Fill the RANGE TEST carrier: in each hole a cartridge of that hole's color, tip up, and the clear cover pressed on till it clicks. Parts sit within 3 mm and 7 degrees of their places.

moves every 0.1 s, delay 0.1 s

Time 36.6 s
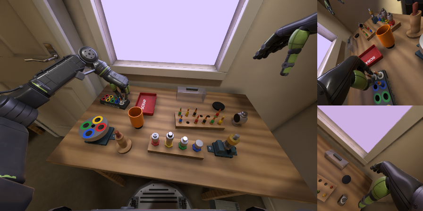C545 R591537336500600500500500600096t515488623i521606624m504606625r487607622l472604602e627535265 L456590355502600500401502513002t515466624i516442626m506456568r490458561l479460555e396556298

L499492499t500506500i499492500m500500502r500500502l500500502
L500486500t500503500i499495500m500501503l500501502
L500479500m500501504l500501503
L501474499t500499500i499501500m500501503r500500502
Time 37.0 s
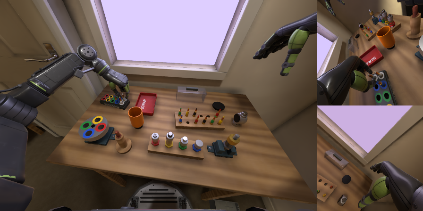C545 R591537336500600500500500600096t515488623i521606624m504606625r487607622l472604602e628535265 L456587355502600500401502513010t515471625i515435626m506456570r490459562l479460557e396555298

L508475495m500500502l500500502
L517478490m500499502r500500502
L528481485i500501499r500501501
L537484481r500501501
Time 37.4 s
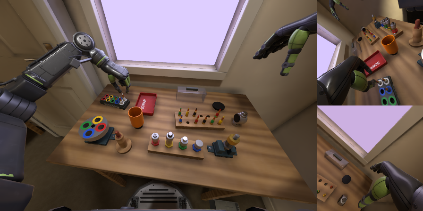C545 R591537336500600500500500600096t515488623i521606624m504606625r487607622l472604602e628535265 L461576352502600500401502513009t515470625i515436626m506457573r490459565l479461559e399550300

L542488478r500501501
L543490477
L544492476500500500500
L545494476
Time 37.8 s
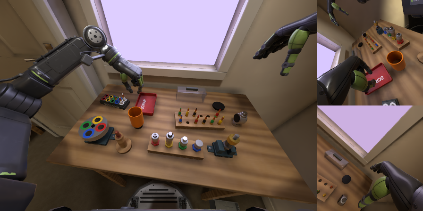C545 R591537336500600500500500600096t515488623i521606624m504606625r487607622l472604602e627535265 L480571343501600500401501513009t515470625i515437625m506456574r490460566l479461559e404549303

L544495477500500500500
L544496477
L544499476500500500500
L544501476
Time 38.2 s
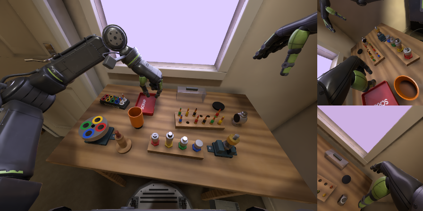C545 R591537336500600500500500600096t515488623i521606624m504606625r487607622l472604602e627535265 L497569334501600500401501513009t515470625i515437625m506456574r490460566l479461559e411547307

L543502477500500500500
L541504478
L535508481500500500500
L527511484
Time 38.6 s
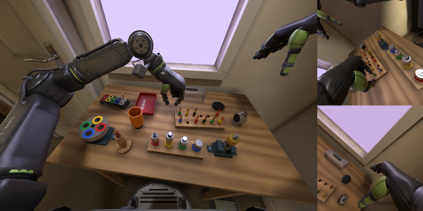C545 R590537336500600500500500600096t515488623i521606624m504606625r487607622l472604602e627535265 L518571323500600500401500513009t515470625i515437625m506456574r490460566l479461559e426546313

L516512490
L506511495
L501507498
hold
